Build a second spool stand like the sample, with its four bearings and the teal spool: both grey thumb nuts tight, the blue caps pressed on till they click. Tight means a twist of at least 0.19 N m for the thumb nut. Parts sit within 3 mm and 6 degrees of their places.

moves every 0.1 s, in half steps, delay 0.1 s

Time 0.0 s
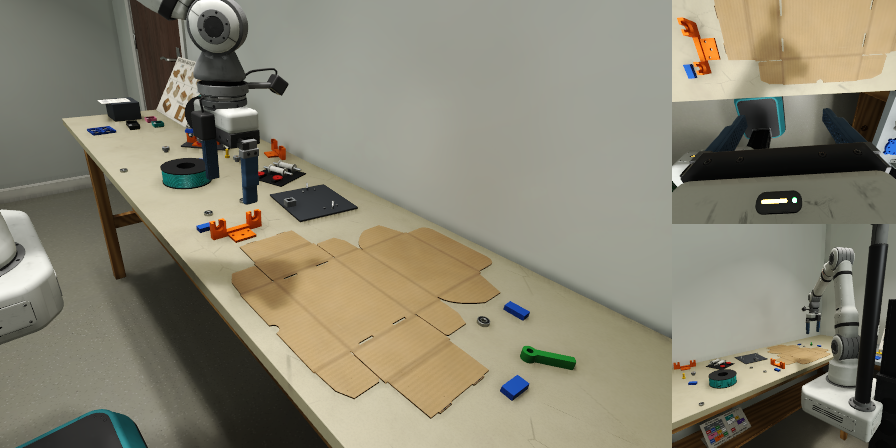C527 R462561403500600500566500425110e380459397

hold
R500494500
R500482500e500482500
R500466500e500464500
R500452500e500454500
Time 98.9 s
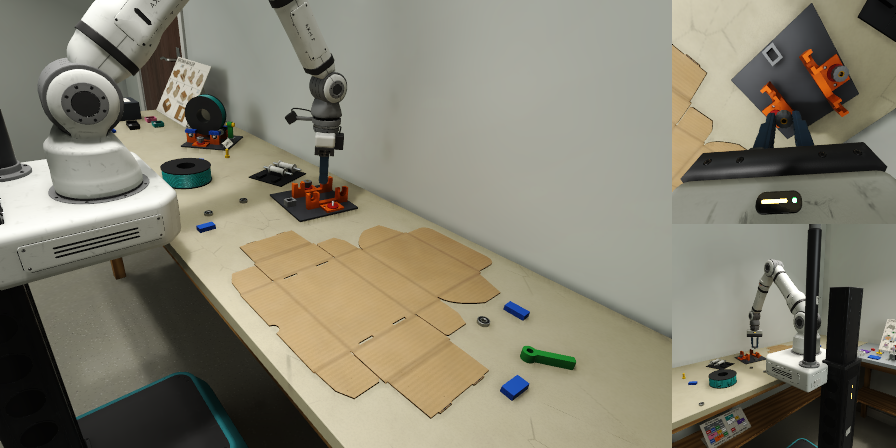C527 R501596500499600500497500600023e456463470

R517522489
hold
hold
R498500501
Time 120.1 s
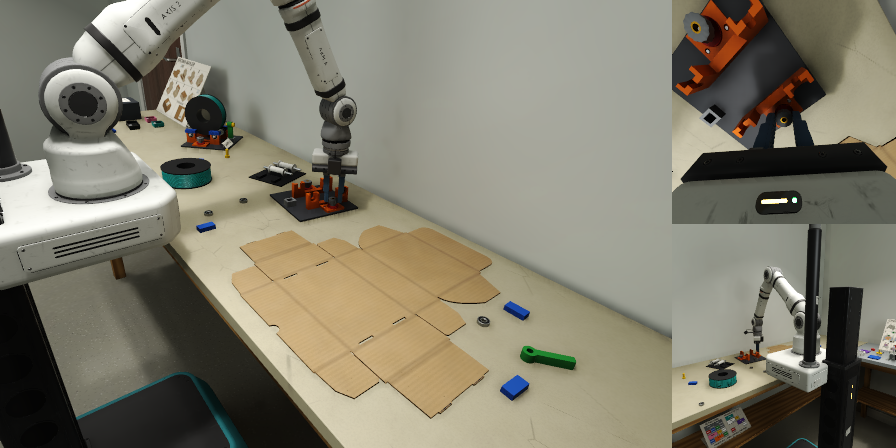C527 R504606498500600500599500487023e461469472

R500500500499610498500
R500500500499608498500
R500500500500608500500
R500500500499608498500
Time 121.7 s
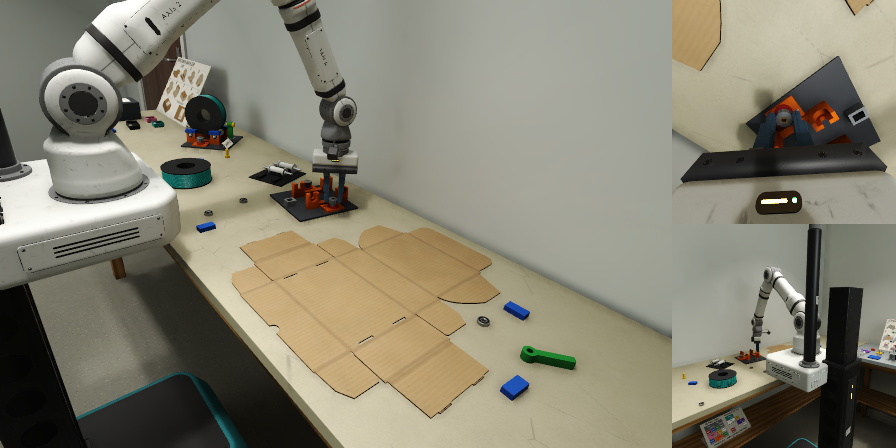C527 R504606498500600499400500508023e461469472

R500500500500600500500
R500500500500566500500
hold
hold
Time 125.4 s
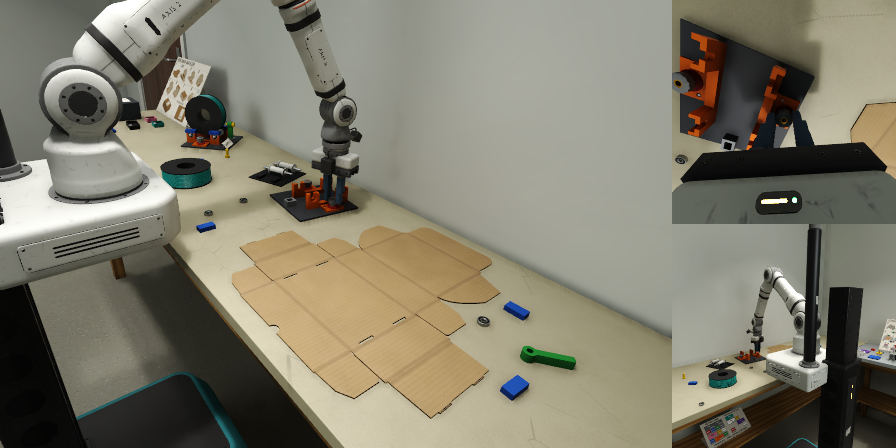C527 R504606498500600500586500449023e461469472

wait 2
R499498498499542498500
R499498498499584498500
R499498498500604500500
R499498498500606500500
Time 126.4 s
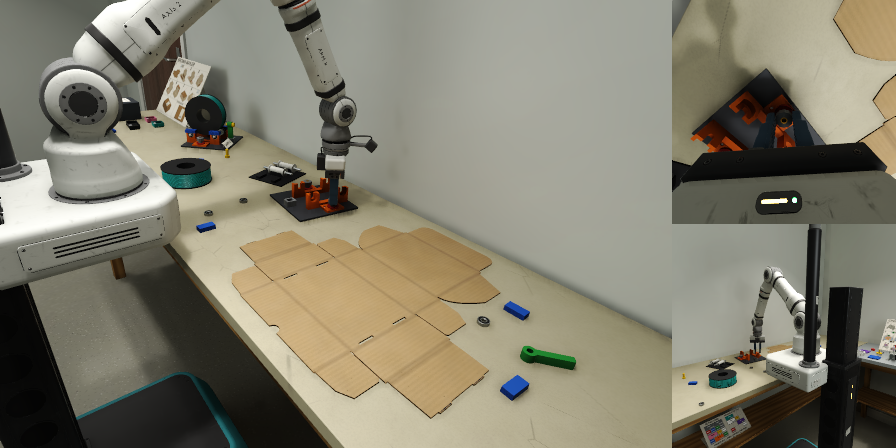C527 R504606498500600500491500400023e461469472

R500498500500606500500
R500498500500606500500
R500498500500606500500
R500500500500492500500
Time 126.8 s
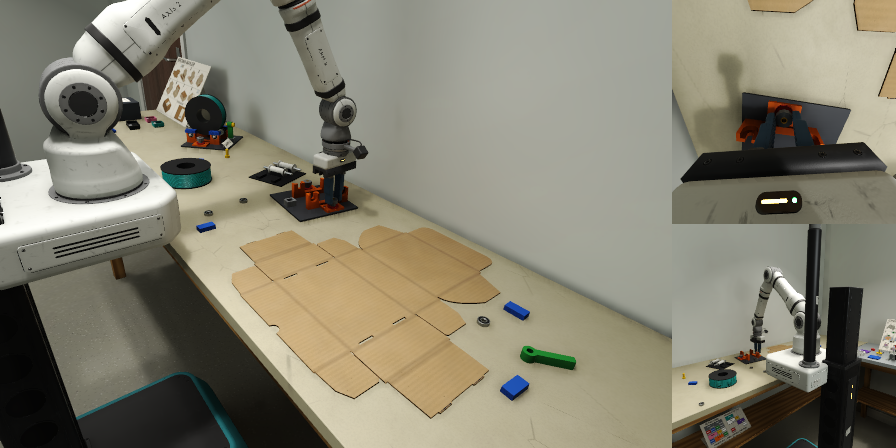C527 R504606498500600500426500433023e461469472

hold
hold
hold
hold
R500500500500512500500
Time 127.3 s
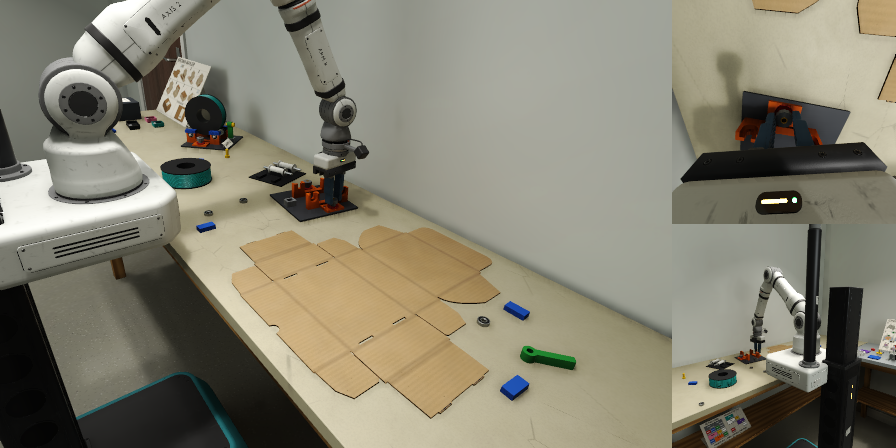C527 R504606498500600500435500424023e461469472

R500500500500526500500
R500500500500536500500
R500500500500536500500
R500500500500526500500
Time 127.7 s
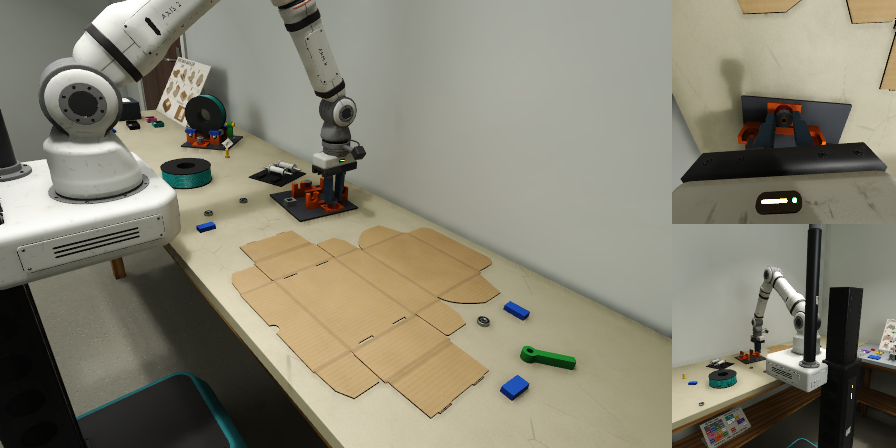C527 R504606498500600500424500435023e461469472

R500500500500518500500
R500500500500514500500
R500500500500514500500
R500500500500514500500
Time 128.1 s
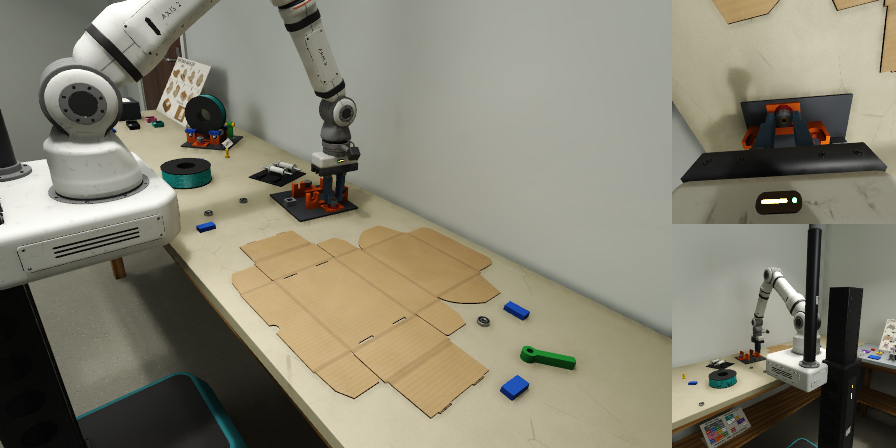C527 R504606498500600500415500447023e461469472

R500500500500514500500
R500500500500496500500
R500500500500492500500
hold
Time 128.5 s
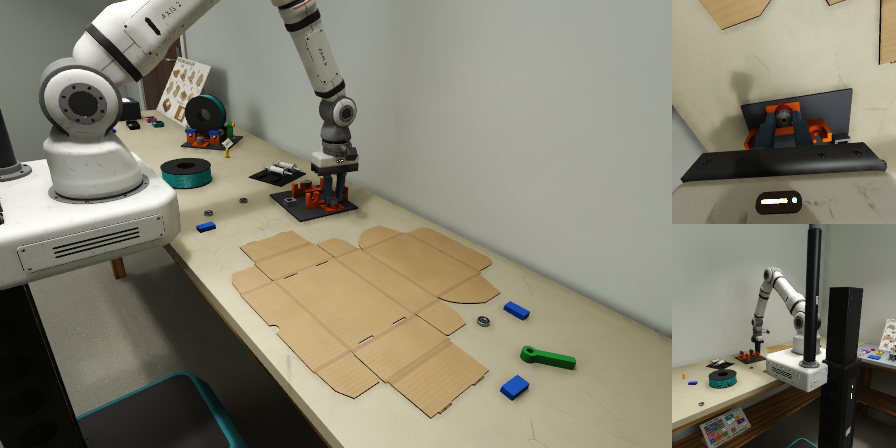C527 R504606498500600500413500451023e461469472

hold
hold
R500500500500504500500
R500500500500508500500
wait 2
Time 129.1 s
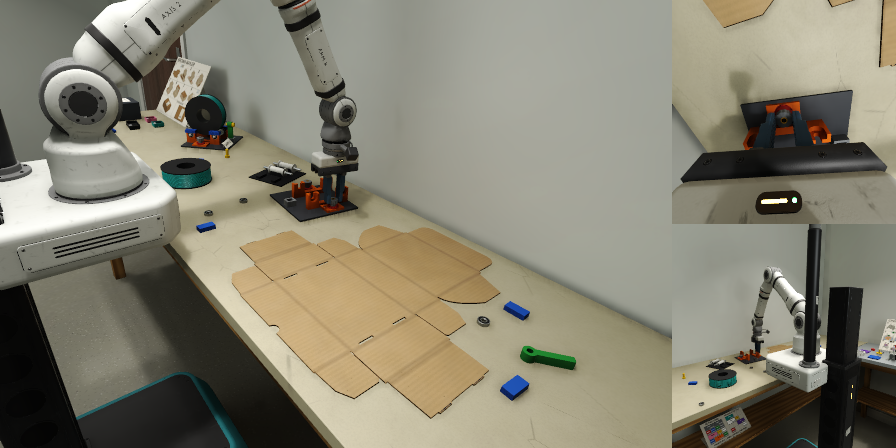C527 R504606498500600500413500451023e461469472

R500500500500502500512
hold
hold
hold
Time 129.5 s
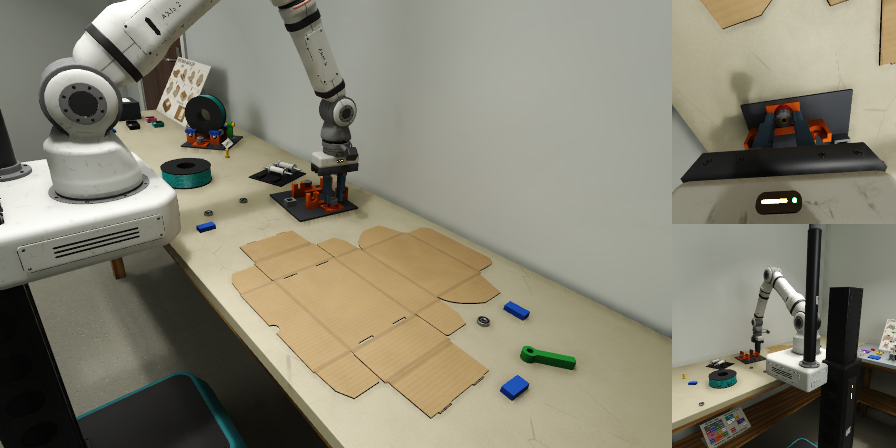C527 R504606498500600500413500451030e461469472

hold
hold
R500478500
R498456501500500500493
R493446508500498500500
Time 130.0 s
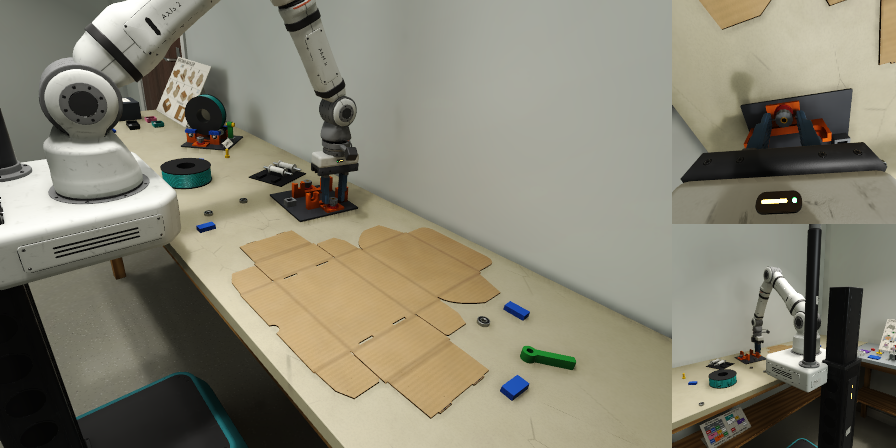C527 R504605498500600499412500452035e460468472

R482452521500494500500
R464460548500488500500
R446466573500480500500
R433474591500476500500
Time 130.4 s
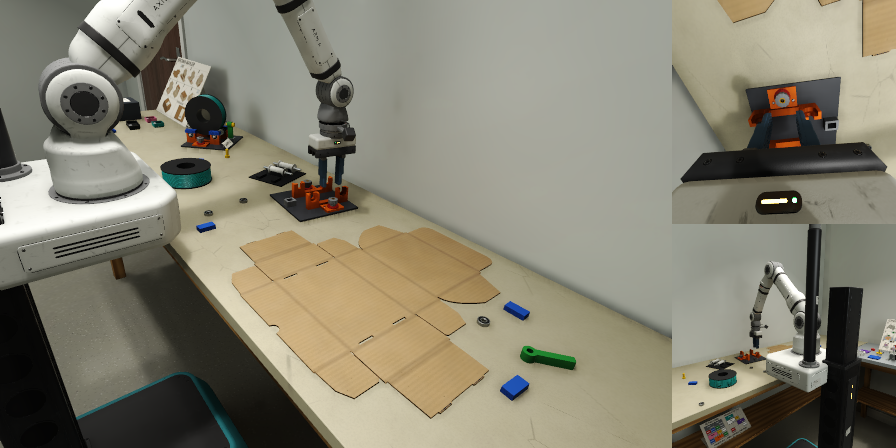C527 R501595503501600500415500448029e454462472

R427482599501474502500
R430490595501474502500
R436494585501476502500
R445498572500480500500
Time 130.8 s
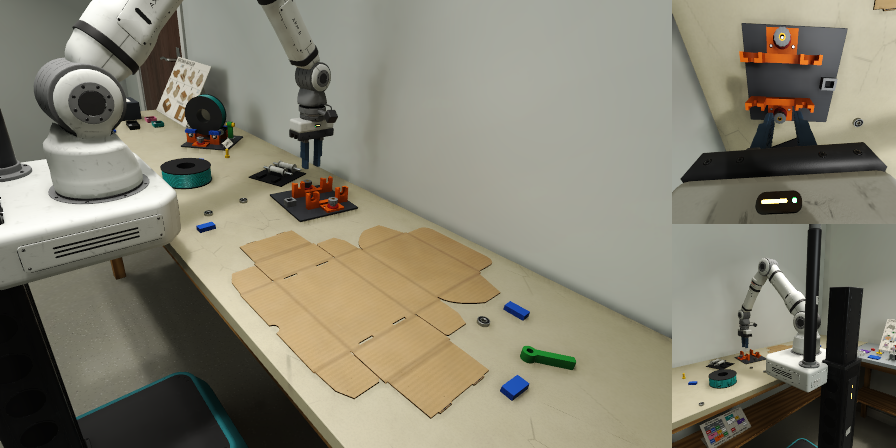C527 R485591524500600500427500432028e442461483

R449500567500482500500
R443504577501480502500
R434508591501476502500
R429516593501476502500
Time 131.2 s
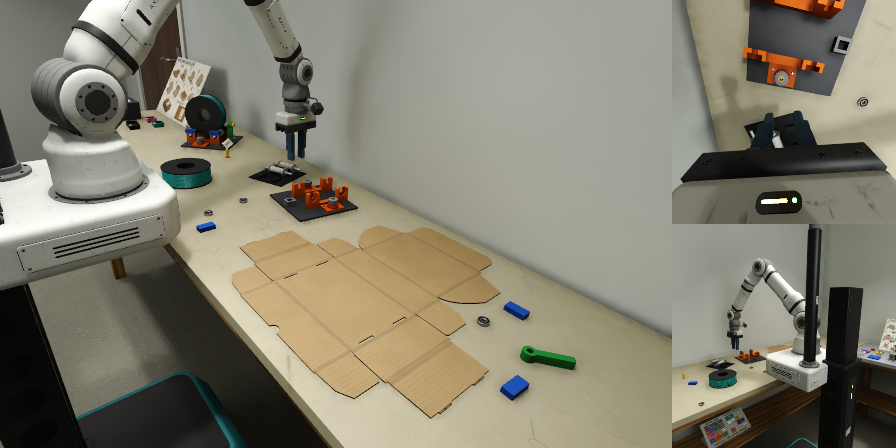C527 R475591537500600499435500424028e438462489

R433522587502476499500
R451528566502482499500
R469528543501488502500
R485520519
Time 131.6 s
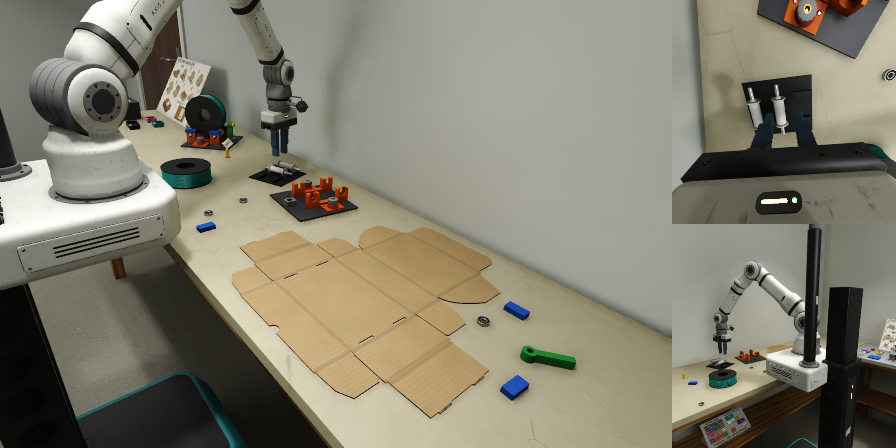C527 R462595555501600500449500414028e431468499

hold
hold
R502498499
hold
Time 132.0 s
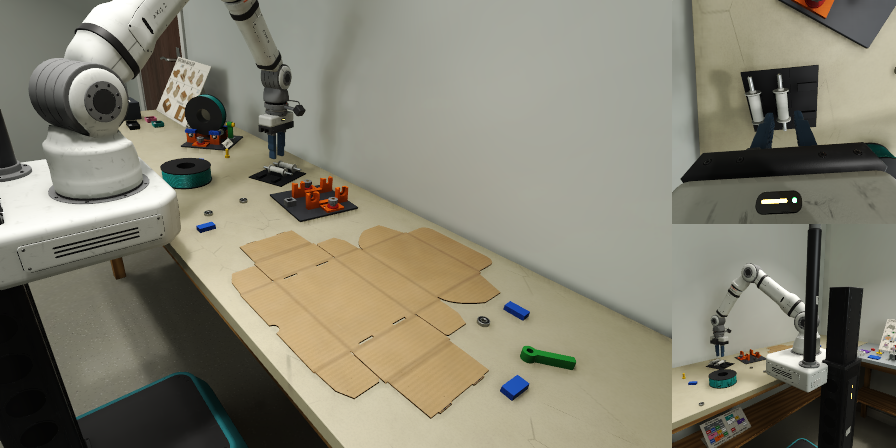C527 R460598557500600500451500413028e431471501

hold
hold
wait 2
R501522502500500500496
R501544502
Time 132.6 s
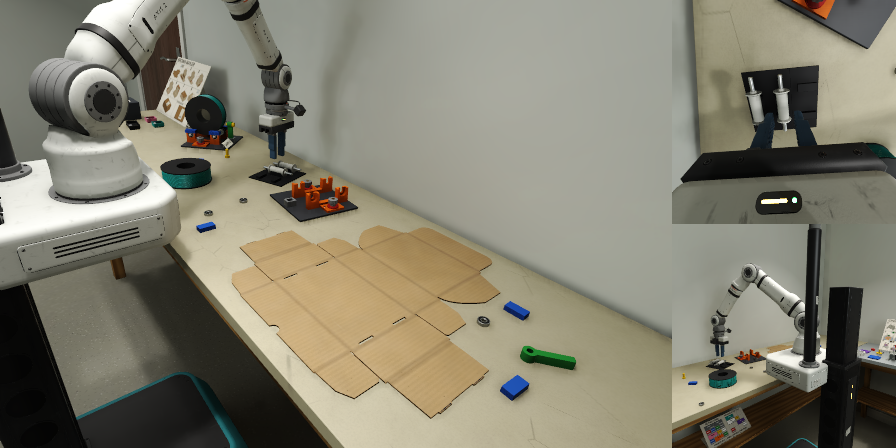C527 R461598557500600500451500413028e431471501

R503554501
R503544501
R500524500
R500508500
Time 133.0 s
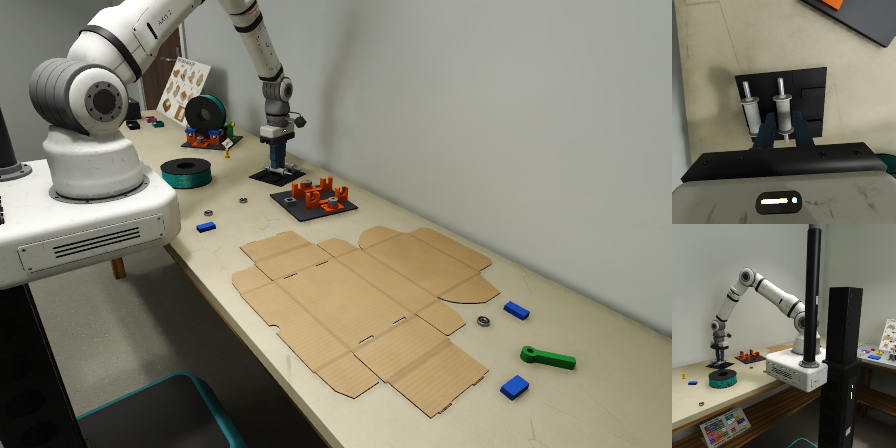C527 R461607557499600500451499413024e433477505

hold
hold
R500502500
R500504500
R500506500
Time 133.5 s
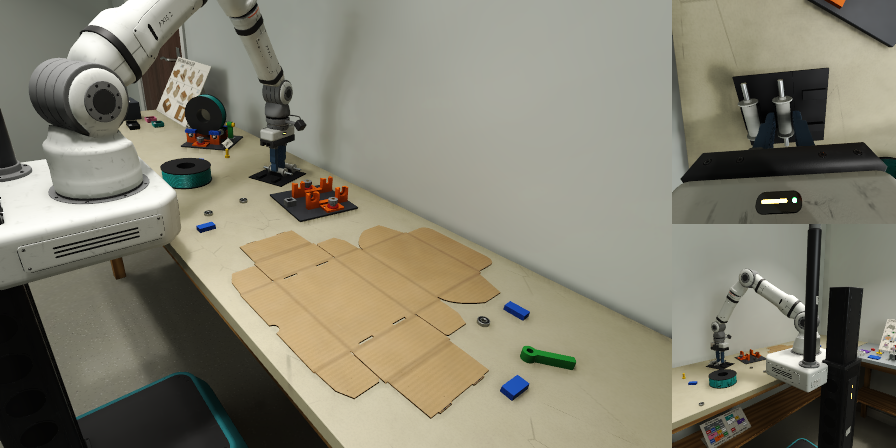C527 R461608557499600500451500413024e433477506

R500506500
R500508500
R500508500
R500500500
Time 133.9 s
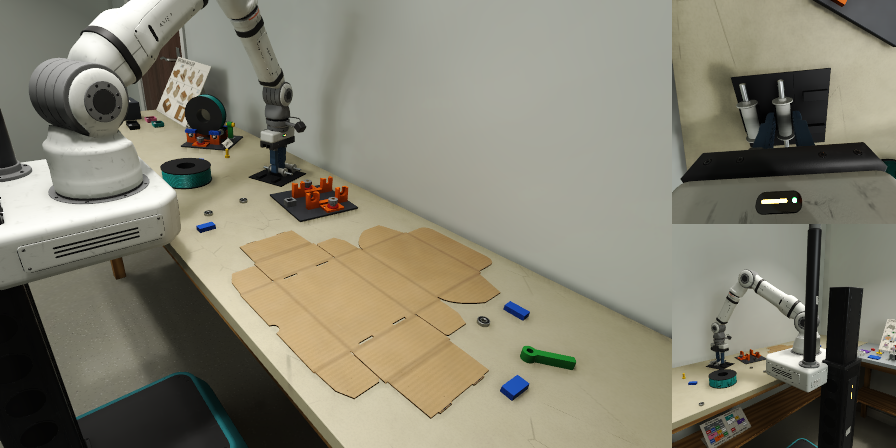C527 R461609558500600500451500413024e434478506

hold
hold
hold
hold
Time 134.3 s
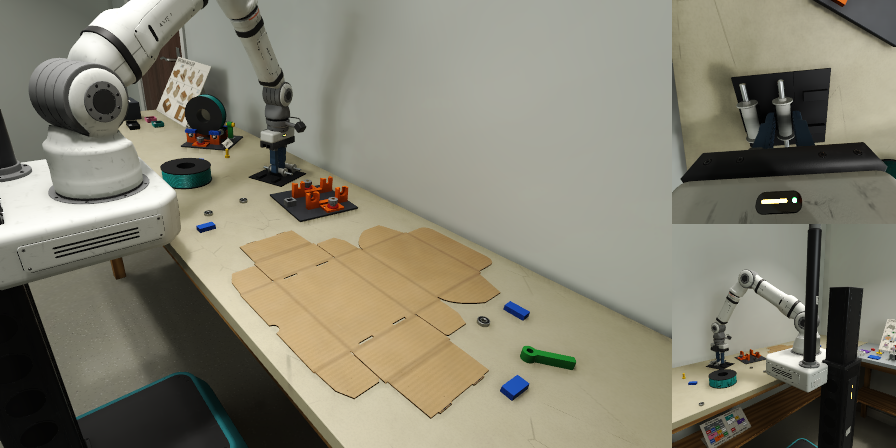C527 R461609558500600500451500413024e434478506

hold
hold
R500500500500498500476
hold
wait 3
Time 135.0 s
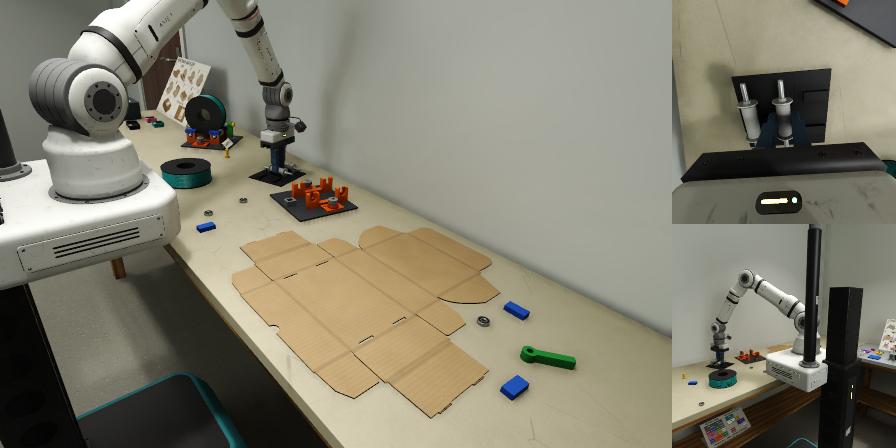C527 R461609558500600500451500413018e434478506

hold
R500478500
R501456497500502500500
R511444487500504500500
R527448474500508500500
